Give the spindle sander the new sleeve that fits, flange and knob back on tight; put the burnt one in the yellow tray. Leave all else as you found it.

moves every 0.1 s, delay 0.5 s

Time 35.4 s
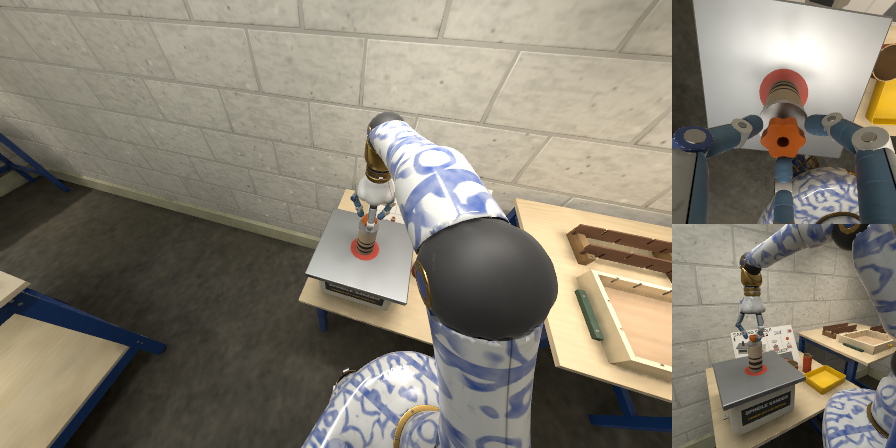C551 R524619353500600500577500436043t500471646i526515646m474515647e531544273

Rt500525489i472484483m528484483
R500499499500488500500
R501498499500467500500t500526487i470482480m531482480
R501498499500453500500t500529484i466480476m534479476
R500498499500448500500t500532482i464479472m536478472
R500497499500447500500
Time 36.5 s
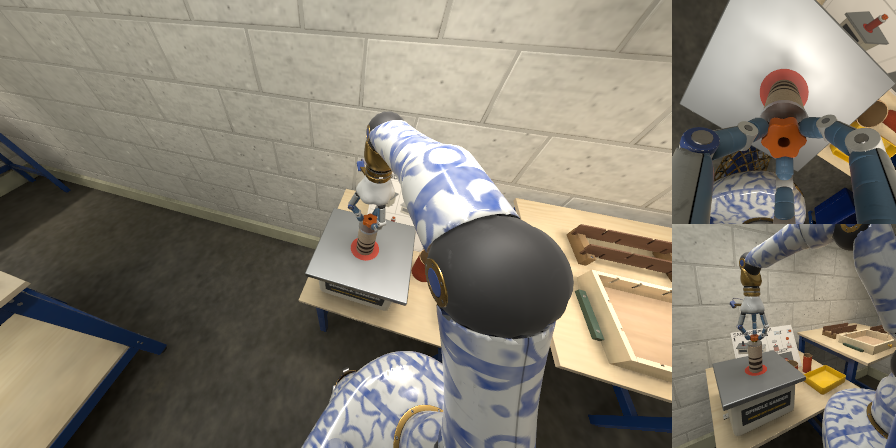C551 R524619353500600500600500494035t500475646i522512646m478513646e534543273

R501497500500448500500
R501497500500448500500
R500497500500447500500
R500496500500447500500
R500496500500447500500
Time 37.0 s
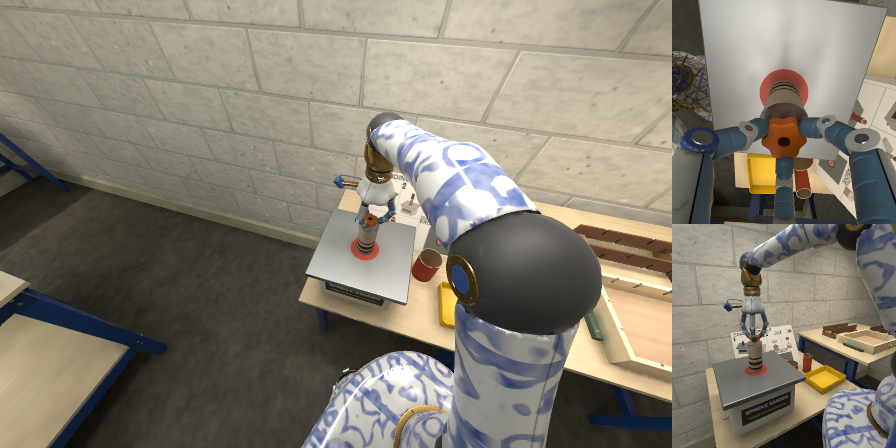C551 R524619353500600500557500582034t500475646i522513646m478513646e539543273

R500496500500447500500
R500496500500448501500e504500500
R500496500500447501500
R500496500500447500500
R500496500500447500500
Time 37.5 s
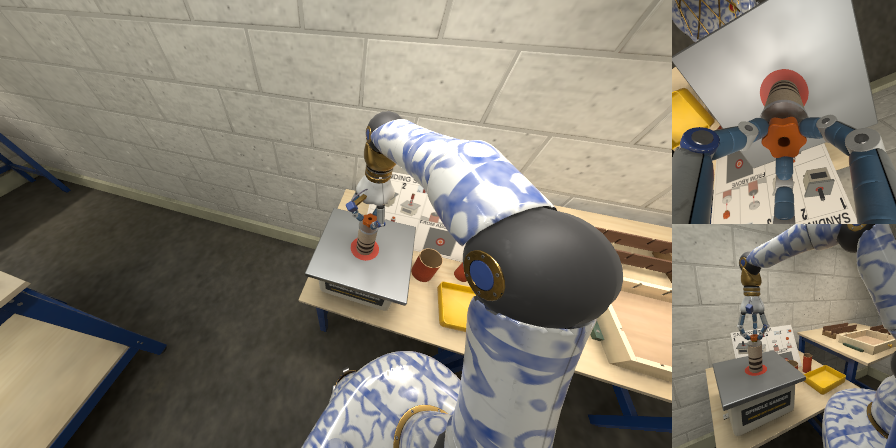C551 R524619353500600500460500592034t500475646i522513646m478513646e543543274

R500496499501447500500
R500496499501448500500i463478472m535477473
R500496499500447500500
R500496500499447500500
R500496499500447500500
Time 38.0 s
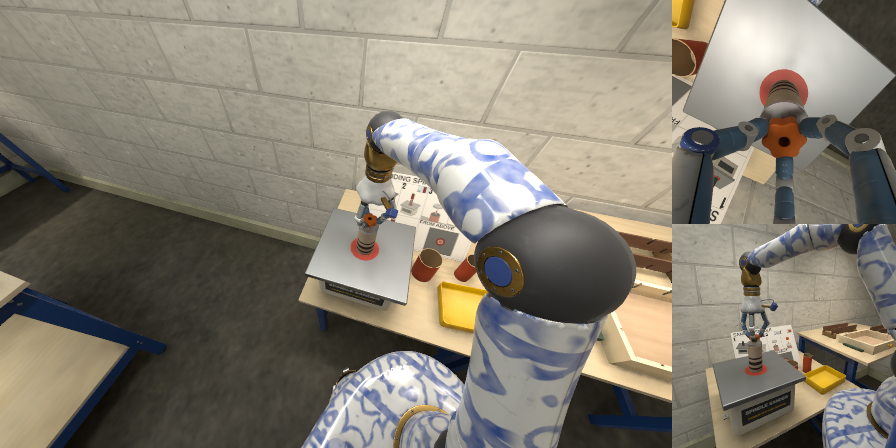C551 R524619353500600500401500514034t500475646i522513646m478513646e546543275

R500496499500447501500
R500496499500460500500
R500496499500482500500
hold
hold
